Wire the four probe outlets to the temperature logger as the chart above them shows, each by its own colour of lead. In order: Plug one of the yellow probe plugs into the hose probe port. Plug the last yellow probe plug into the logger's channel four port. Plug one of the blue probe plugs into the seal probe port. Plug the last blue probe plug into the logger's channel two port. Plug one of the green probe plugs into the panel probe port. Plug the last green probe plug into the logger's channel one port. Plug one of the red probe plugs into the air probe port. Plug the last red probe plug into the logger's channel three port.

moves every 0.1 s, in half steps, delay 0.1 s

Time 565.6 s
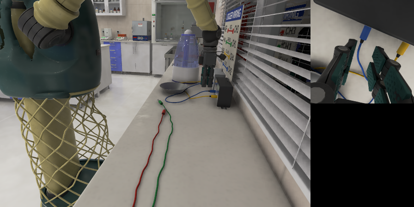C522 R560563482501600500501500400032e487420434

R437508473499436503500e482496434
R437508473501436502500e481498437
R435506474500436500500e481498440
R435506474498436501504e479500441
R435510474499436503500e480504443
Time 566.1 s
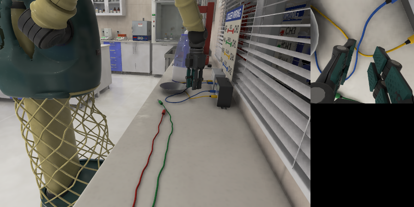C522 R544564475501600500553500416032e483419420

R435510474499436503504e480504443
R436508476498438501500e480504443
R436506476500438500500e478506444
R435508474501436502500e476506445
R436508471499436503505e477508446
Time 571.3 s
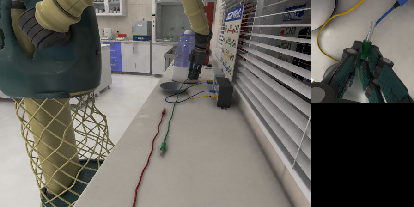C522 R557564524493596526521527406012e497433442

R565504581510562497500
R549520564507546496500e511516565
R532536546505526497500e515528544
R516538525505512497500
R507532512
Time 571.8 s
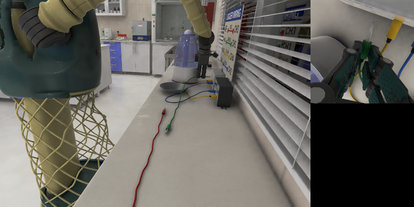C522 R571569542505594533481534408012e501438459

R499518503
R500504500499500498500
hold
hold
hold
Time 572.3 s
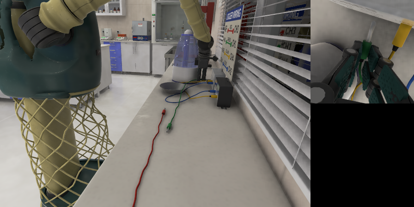C522 R571572543507594534481534408012e501440460

hold
R499500498
hold
R499500498
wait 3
R502498504
R505498504500502500500
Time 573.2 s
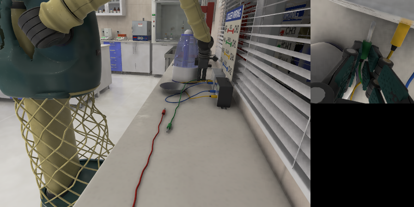C522 R571572542507594534481534408012e501440460

R508500502
R513500499
R517500498
R519498497
R527500494
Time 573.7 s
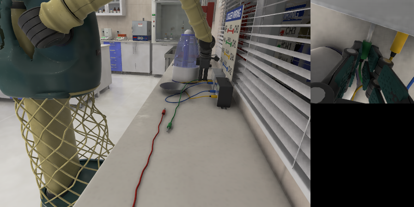C522 R574572543507594533480534408012e502441460

R531504494
R528502496
R523502496
R525502495
R521502497
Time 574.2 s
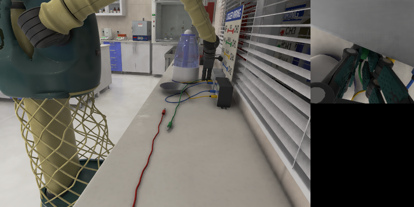C522 R579572541506594533480534408012e504444459

hold
R511502499
hold
hold
R504502500
R498502501
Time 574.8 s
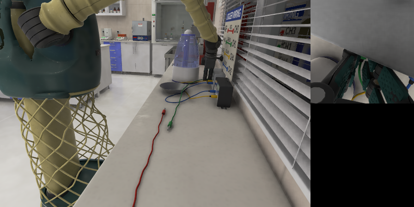C522 R580572541506594533480534408012e504445459

hold
R498502501
hold
hold
R498502501500500500514
R500502500500500500509
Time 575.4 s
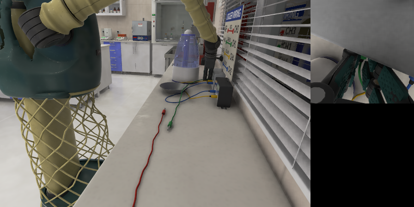C522 R580572541507594534481534408017e504444459

hold
hold
R497492499
R494482497
R486468487500502500500
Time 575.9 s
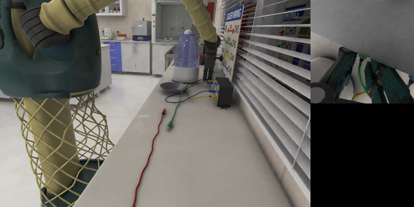C522 R580571541507594534480534408022e503443459

R478452473498504501500
R469454453496512502500
R460472428494524501500e460432477
R456488412494532501500e455432481
R455492406493534504500
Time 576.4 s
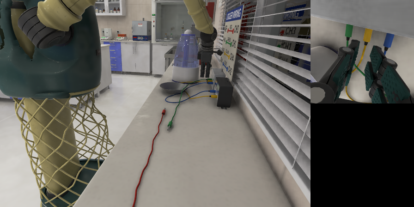C522 R571562525512595529465531412022e493426453

R454494404491534505500
R452494405491536505500
R452496405494536506500
R454498404494534506500
R454502404492534507500
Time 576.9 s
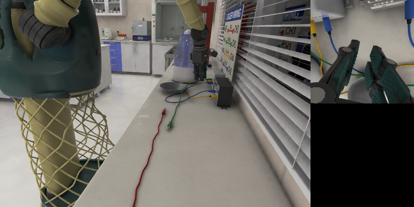C522 R557561499516597519437525427022e481411453

R452506405492536507500
R452506408494536506500e472472499
R453508407494534506500e476476493
R454510404495534507500
R453508407495536507500
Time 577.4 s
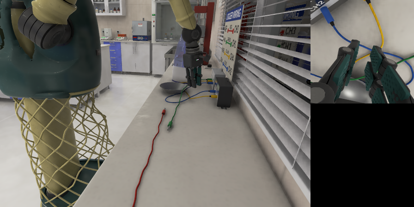C522 R544563473515598509415517451022e473404451

R453508410495536507505
R452508408495534507500
R452508405498534508504
R452510405498536508500
R453510407498534508505
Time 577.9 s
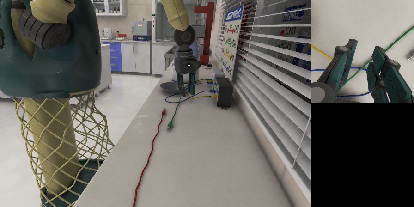C522 R531565447510599503402510482029e469400446

R453508410498534508500
R453508410498534508506
R453508407498536508500e495500462
R455508410499534507505e495502457
R458508420499530507500e496504463
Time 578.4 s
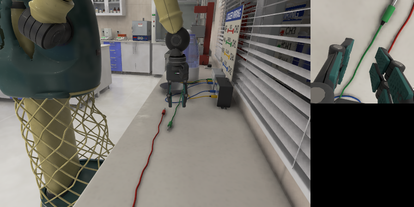C522 R517568422503600500401503515045e467400434

R469506439499522507500e497504474
R481502460500514504500e499502485
R489502481499508503500e501502497
R497500495
R500500500498500501504
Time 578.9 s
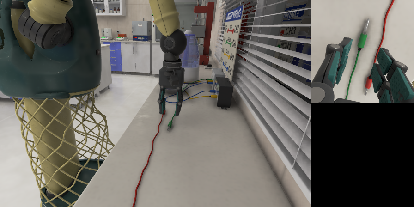C522 R512569412500600500404499527045e466401430

hold
hold
R500498500499500498497
hold
R498500501500500500500
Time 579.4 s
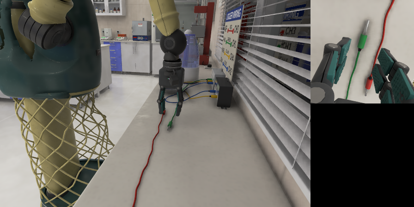C522 R512569412500600500404500527046e466401430

hold
hold
R503510501500500500484
R504522500
R506538499500498500500
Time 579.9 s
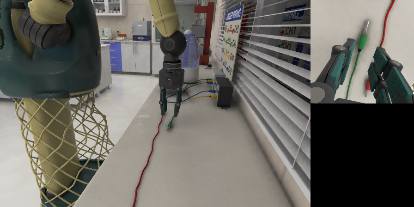C522 R512570412500600500404500527030e467401430

R505548497
R504542498502498499500
R500528500
R498514501
hold
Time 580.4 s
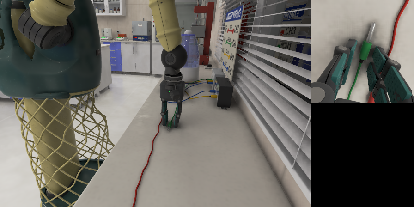C522 R513581411500600501403500526030e474409426

hold
R501500502500500500470
hold
hold
hold
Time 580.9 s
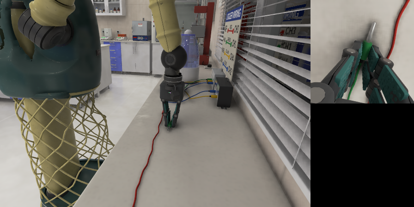C522 R513581412500600500403500526012e475409426

hold
hold
R500486500
R501468502
R503446505500496500500
R509432513498492501500
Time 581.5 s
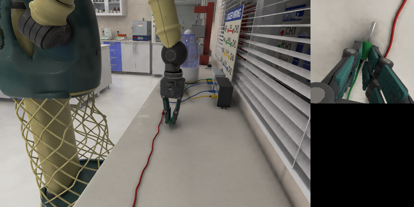C522 R513576412500600501403500525012e472407427

R524440528498482501500
R536462540500474500500
R534482536501474502500
R529494532501478502500e504502500
R534498541500472500500e511506503
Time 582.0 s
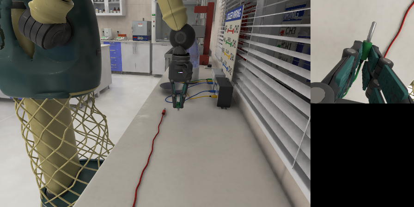C522 R522565421499600500400499504012e466400434

R545498557502462499500e517510514
R553498576502454499500e519512522
R555498588500448500500e521514525
R552498595499446498500e521516525
R549498597502448499500e521516522
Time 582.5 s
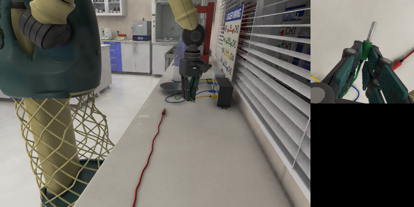C522 R536564441500600499408499461012e472404441

R544498597502450499500e522516524
R541498599502450499500e522518524
R540498601502448499500e522520524
R539498600500448500500e523522526
R539498600500450500500e524524523
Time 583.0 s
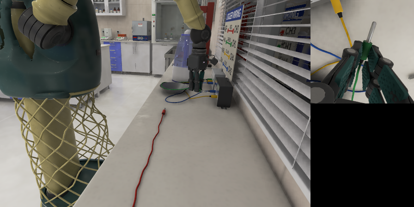C522 R547564469500600500438499422012e478409449

R540498601502450499500
R539498600502450499500
R537502592502454499500
R531522565502468499500
R525540537500480500500
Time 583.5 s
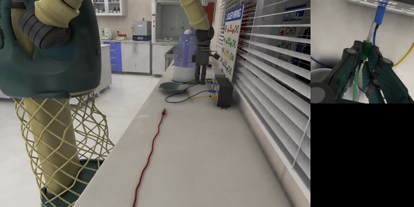C522 R558565493500600500476500403012e486417456

R516542516
R508532502
R502514499
hold
R500500500
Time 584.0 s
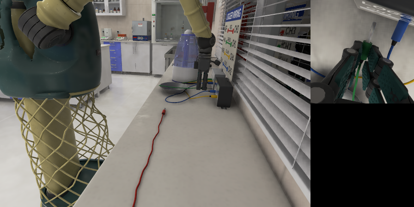C522 R560572495500600500479500402012e491423458

hold
hold
hold
R504498500500498500500
R509500500
R512500498500498500500
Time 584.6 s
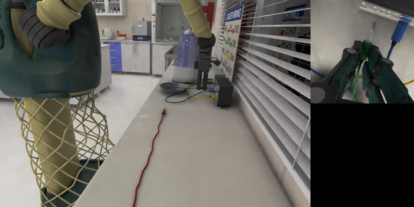C522 R561572495500600500480500402012e491424458

R514500497
R515498499
R517500498e509512488
R525500495e511516487
R528498493
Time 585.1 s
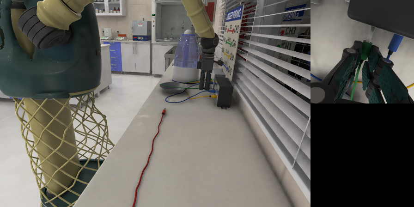C522 R565572494500600500481500402012e493427455

R527498494
R523498496
R523500496
R520500496
hold
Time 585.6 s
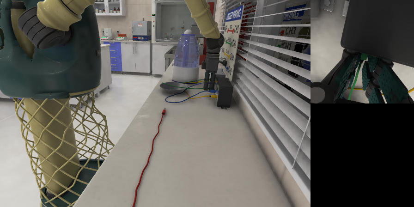C522 R570572493499600500481500402012e495429455

hold
R504498500
R500498500
R498498501
hold
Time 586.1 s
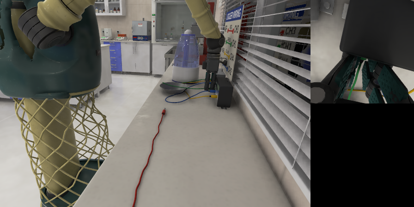C522 R571572493499600500481500402012e495429455

hold
R500498500500500500514
hold
hold
hold
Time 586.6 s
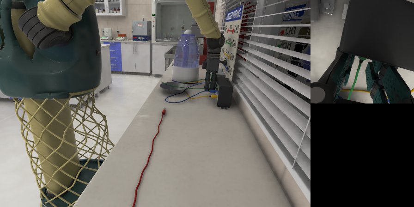C522 R571572493499600500481500402026e495429455

R498494501
R494482501
R486466499500496500500
R475450491500492500500
R460456472500478500503
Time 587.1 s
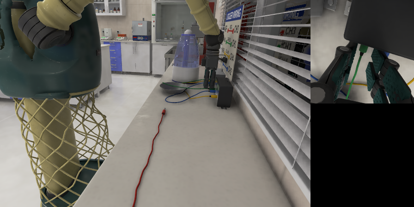C522 R569567493500600500483500401026e493426454

R441482446500460500500
R427502430500448500503
R424508425501444502500e472478408
R423508426499442503503e473484405
R423508426498444501500e469486410
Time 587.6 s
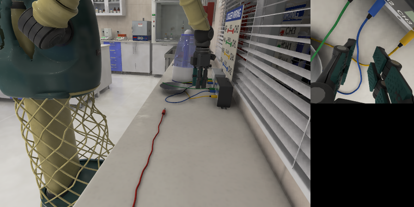C522 R548564475500600500531500405035e482415432

R424510428498444501500e464490415
R425510427499444503500e463492416
R425508425499444503505e460494415
R423508426500444500500e457496414
R424510428500444500503
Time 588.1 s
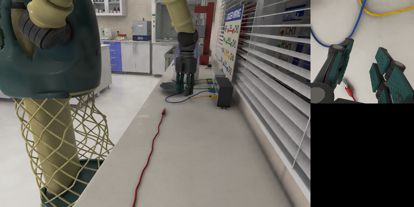C522 R527567454501600500576500435040e471412408

R424510428499444503500
R428508432498448501500
R438506441498454501500
R451504456498464501503e462508443
R468504472498476501500e475510459
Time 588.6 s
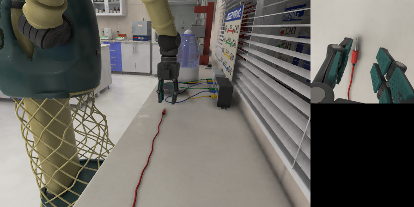C522 R509569438501600501597499476046e458413388

R484502484498488501500e488504482
Re495500496
hold
R501500502
hold
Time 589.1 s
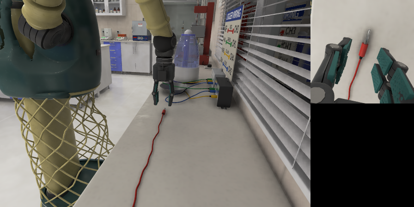C522 R507569436501600500598500481046e456414385

hold
R502510499501500502484
R502522499501498502500
R504536498
R504544498
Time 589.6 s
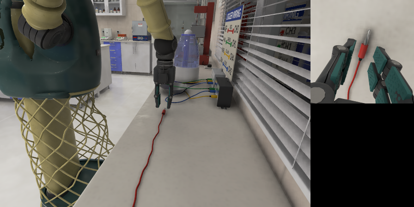C522 R507574435500600501598501482030e460417386

R501538502
R499526503
R500512500
hold
hold
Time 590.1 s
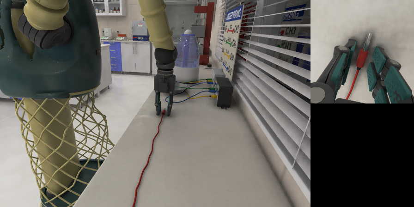C522 R508580435500600501598501482030e465419389

R498498501500500500470
hold
hold
hold
hold
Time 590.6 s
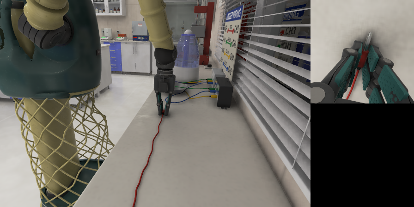C522 R507580435500600501598501482013e465419389

hold
R500488500
R501470502
R504448507500502500500e464480484
R510432518499506503500e459476484
R525440541501520506500e488484507
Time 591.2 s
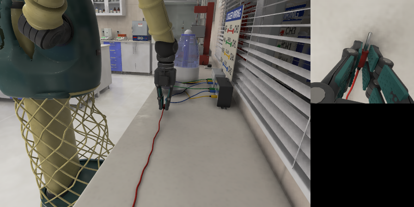C522 R508572436500600501598500480013e460416387

R542460568502534508500e525496532
R553482585504540511500e550510550
R559494591506542511500e559518554
R559498591508544510500
R557498592508544510500
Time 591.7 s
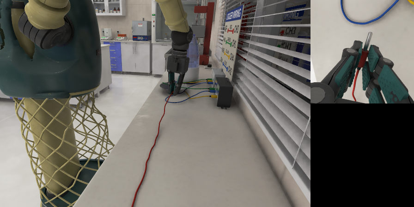C522 R523564458490599506583511446013e470417399

R557498592509544509500
R558498593511544508500
R559498591510546506500e544528542
R558498589510546506500
R559498591512544505500
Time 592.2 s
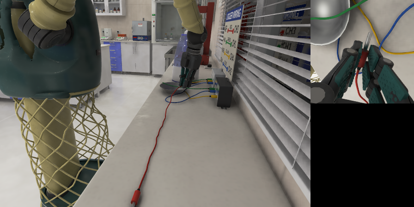C522 R537563481487598517556521420013e481422411

R560498592514544504500
R560498592513546502500
R558498589513546502500
R559498591512544500500
R560498588513542499500
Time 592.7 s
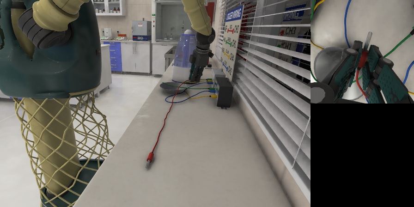C522 R555563508494594533513533407013e492428429

R557500587512540498500e522518552
R554498585510534497500
R545500582510526497500
R543500582510520497500
R538500577508514498500
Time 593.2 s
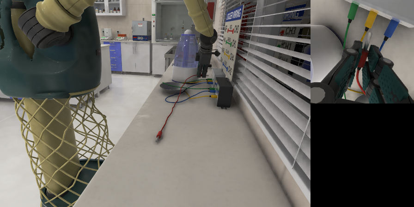C522 R568562529504591541488541410013e496432442

R534504575505510497500
R528514567505508497500
R522522556
R515532540
R508538527501502497500
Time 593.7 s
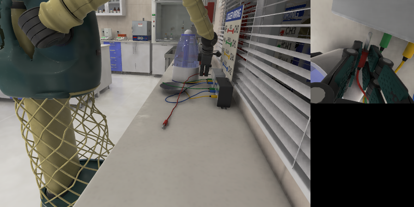C522 R576567548508589544482545413013e502441458

R505534518
R502526512
R501514506
hold
hold
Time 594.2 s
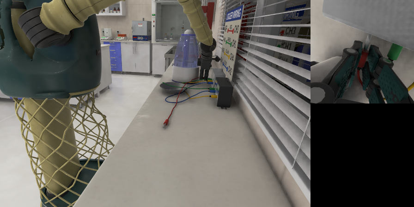C522 R577573552509589545482546413013e504445461

hold
hold
R502500499
R504498500500502500500
R506498499
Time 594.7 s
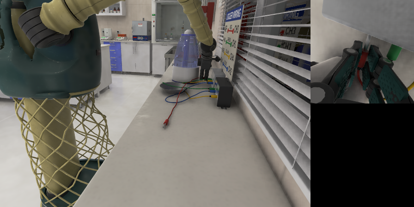C522 R578573551509589545481546413013e504445461

R507498501
R511500499497500499500
R512500498496500500500
R515500499494502501500
R520500498489502501500
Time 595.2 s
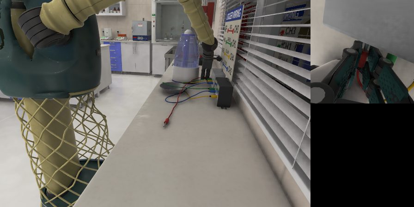C522 R580572551509590543481544412013e504446463

R515502499489500501500
R511502499492500502500
hold
R504502500
hold
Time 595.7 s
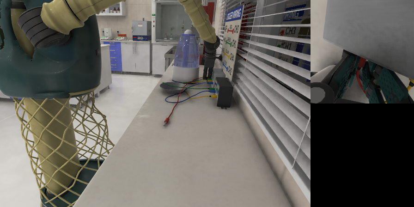C522 R583572551508593537480538409013e503446469

hold
R502502499500500500515
R500502500500500500509
hold
hold
R496498500
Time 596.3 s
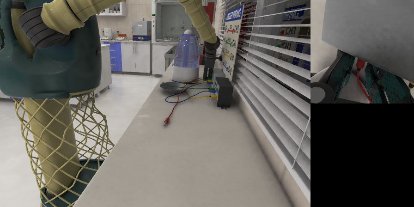C522 R583573551508593537480538409022e503446469

R486500503
R475500505e494488497
R480498504e495490496
hold
hold
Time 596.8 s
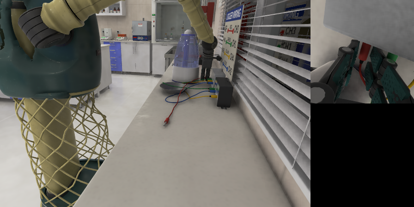C522 R579572551508593537480538409022e502444469

R502502499500500500478
R500500500
hold
hold
R500500500
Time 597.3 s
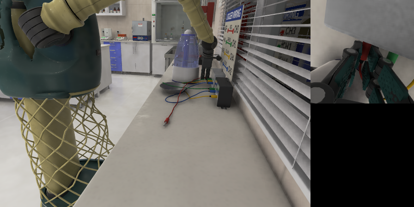C522 R579573551508593537480538409012e503444469

R506500499
R514498497
R520498496
R524498494
R522500495
